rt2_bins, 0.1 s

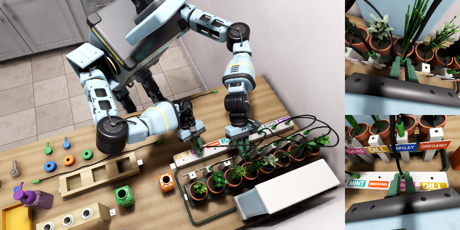R 566 -148 929, 72 -19 -67, -25 -97 0, 13. L 711 -52 992, 66 -34 -67, -46 -89 1, 13. Base. Camera 684 -471 1833, -31 36 -88, 73 68 2

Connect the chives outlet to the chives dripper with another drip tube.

0 128 128 122 128 130 128 255 128 128 122 130 129 128 254 128 128 128
